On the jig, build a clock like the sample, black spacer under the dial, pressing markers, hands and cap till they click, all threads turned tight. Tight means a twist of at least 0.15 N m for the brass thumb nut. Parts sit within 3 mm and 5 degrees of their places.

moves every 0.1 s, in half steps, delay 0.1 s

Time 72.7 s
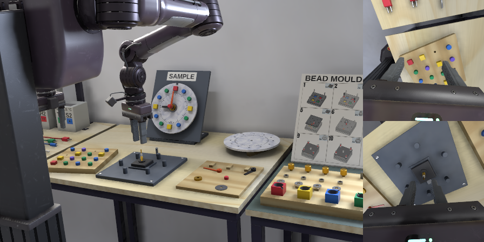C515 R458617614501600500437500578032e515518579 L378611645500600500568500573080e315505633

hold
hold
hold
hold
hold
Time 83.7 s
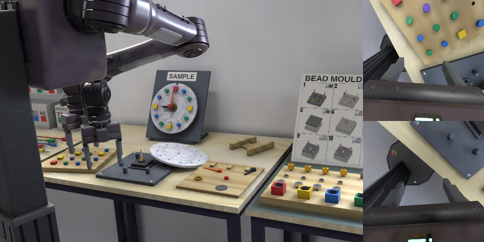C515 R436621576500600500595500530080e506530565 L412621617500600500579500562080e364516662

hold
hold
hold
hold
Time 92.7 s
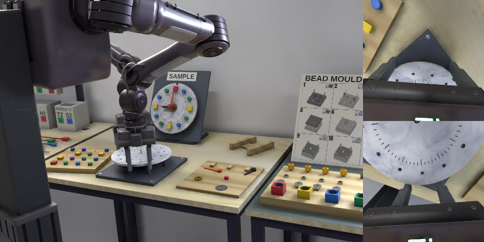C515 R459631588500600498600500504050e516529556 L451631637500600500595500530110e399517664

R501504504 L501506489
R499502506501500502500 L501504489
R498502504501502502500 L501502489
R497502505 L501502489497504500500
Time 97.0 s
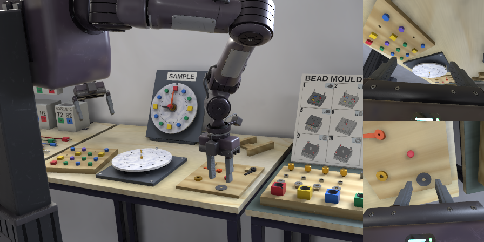C515 R520633561500600500579500438047e537517505 L415607669526584452588500548110e351506658

R499532496
R499526496
R499514498
hold
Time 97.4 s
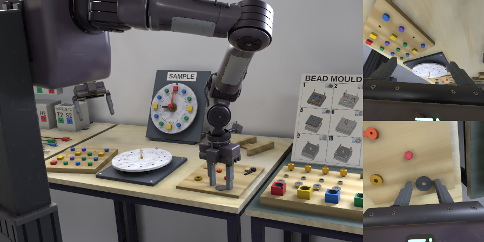C515 R520638561500600500579500438047e536520506 L415607669526584452588500548110e351506658

R500500497
R500500497500500500460
R500500497500500500460
R500500497500500500460
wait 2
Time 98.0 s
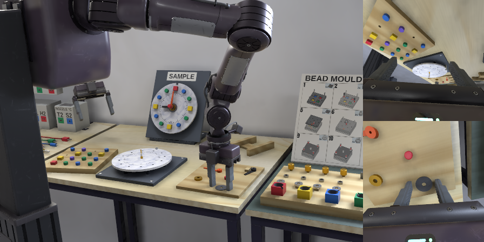C515 R520638561500600500579500438035e536520506 L415607669526584452588500548110e351506658

R500500497500500500464
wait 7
R500502497
R502502496
hold
hold
R502490496
R500476497
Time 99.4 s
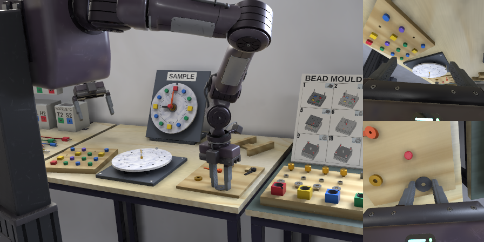C515 R520638561500600499579500438034e536520506 L414607669526584452588500548110e351506658

R491458505502496499500e504478502
R479446515502488499500
R458442531500478500500
R438444551498466501500
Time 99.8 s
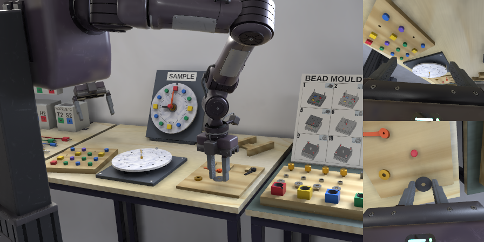C515 R517629563500600500582500443034e537515507 L415607669526584452588500548110e351507658

R424454565498456501500e497488588
R413464574500450500500e488492605
R409474575500444500500e476496616 L499498498
R407480576500442500500e467498615
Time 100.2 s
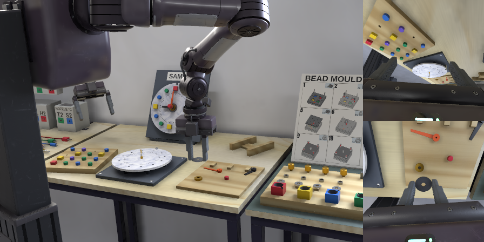C515 R499619579500600500597500475034e535513529 L415607669526584452588500548110e351506658

R407486576500442500500e454502615
R407490576500442500500e443504611
R407496576500444500500e434506603
R407502576501450502500e427508594
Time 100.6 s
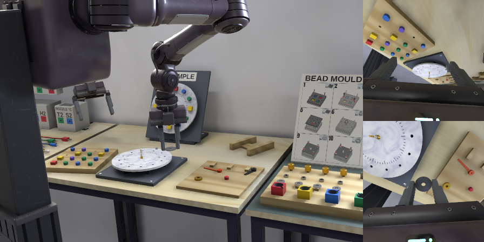C515 R479617597500600499598500520034e523514554 L414607669526584452588500548110e351506658

R415508567501458502500e423506583
R429514555503468500500
R449518542503480500500
R466520525500490500500
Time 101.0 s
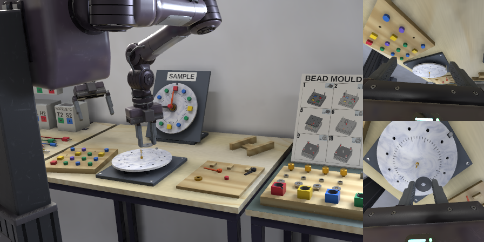C515 R461619612500600499588500548034e508516568 L414607669526584452588500548110e350507658

R485512510
hold
R500500497
R500500497
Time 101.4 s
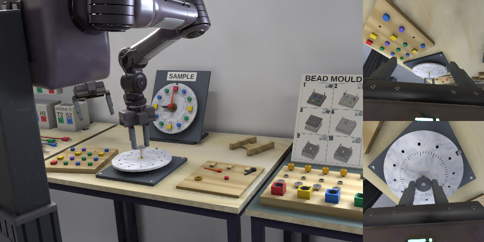C515 R458622614500600499587500550034e505518570 L415607669526584452588500548110e350507658

R500500497
R500506497
R499514498
R499520498
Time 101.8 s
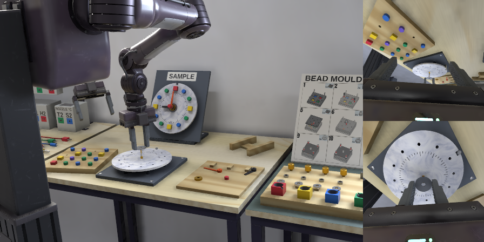C515 R458622614500600499587500550034e505518570 L414607669526584452588500548110e351507658

R500524497
R500522497
R500520497
R500516497
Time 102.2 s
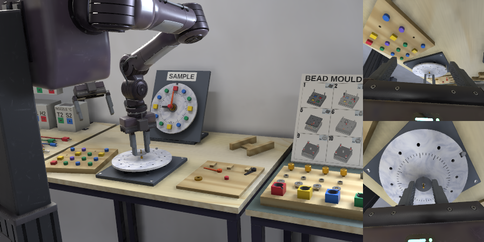C515 R458628615500600499587500550034e503522570 L414607669526584452588500548110e350507658

R499512496
R500510497
R499508498
hold
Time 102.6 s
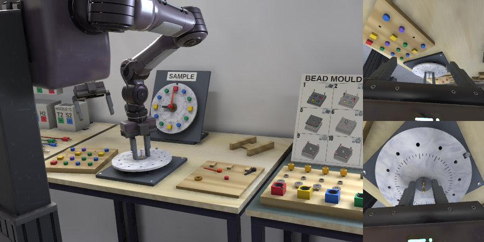C515 R458631615500600499587500550034e503523570 L414607669526584452588500548110e351507658

hold
hold
R502502496500500500510
hold
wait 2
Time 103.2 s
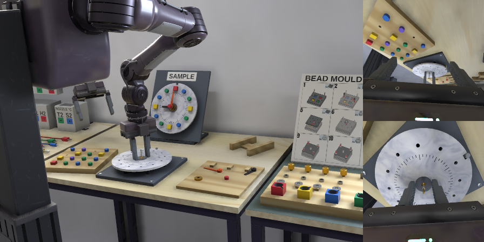C515 R458631615500600499587500550040e503523570 L414607669526584452588500548110e351507658

hold
hold
R503488497
R503464497500500500500
